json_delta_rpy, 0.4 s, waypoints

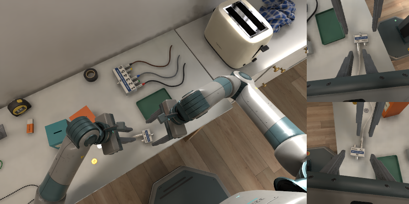R 458 40 857, 13 45 -88, 96 -27 0, 82. L 493 121 855, -9 -47 -88, -98 20 -1, 30. Camera 316 162 1649, 29 -22 -93, -51 -86 4

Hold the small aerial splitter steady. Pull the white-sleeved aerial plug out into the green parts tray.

{"right": {"position": {"x": -0.1, "y": 1.1, "z": -5.3}, "rotation": {"roll": -1.6, "pitch": 0.5, "yaw": 0.2}}, "left": {"position": {"x": -0.6, "y": 0.3, "z": -3.2}, "rotation": {"roll": 1.9, "pitch": 0.6, "yaw": -3.3}}}
